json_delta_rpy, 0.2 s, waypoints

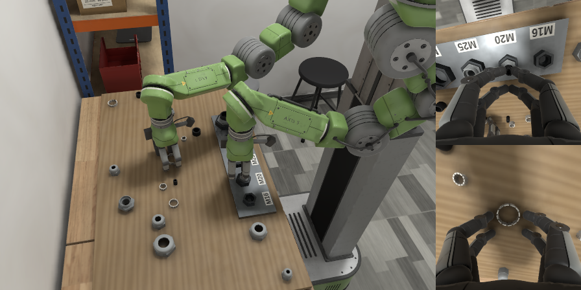R 553 11 28, 0 0 -100, -21 98 0, 49, tips 19 -32 147, 18 33 147, -18 33 147, -18 -33 146. L 366 132 66, -1 -1 -100, 19 98 -1, 6, tips 18 11 146, 18 -11 144, -18 -5 144, -18 7 144. Base. Camera 547 740 832, -14 -68 -72, -98 19 1

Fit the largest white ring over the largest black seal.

{"right": {"position": {"x": 0.2, "y": -0.2, "z": -0.1}, "thumb": {"thumb_x": 0.0, "thumb_y": -0.1, "thumb_z": 0.0}, "index": {"index_x": 0.0, "index_y": 0.3, "index_z": 0.0}, "middle": {"middle_x": 0.0, "middle_y": 0.2, "middle_z": 0.0}, "ring": {"ring_x": 0.0, "ring_y": 0.5, "ring_z": 0.0}}, "left": {"position": {"x": 0.2, "y": 1.5, "z": -2.5}, "rotation": {"roll": 0.0, "pitch": 0.1, "yaw": 5.5}, "grip": 0.00, "thumb": {"thumb_x": 0.1, "thumb_y": -8.7, "thumb_z": -3.8}, "index": {"index_x": -3.0, "index_y": 9.2, "index_z": -2.8}, "middle": {"middle_x": 0.0, "middle_y": 6.5, "middle_z": -2.9}, "ring": {"ring_x": 0.0, "ring_y": -5.5, "ring_z": -3.2}}, "base": {"forward": 0.2, "left": 0.1, "turn_left": 0.0}}
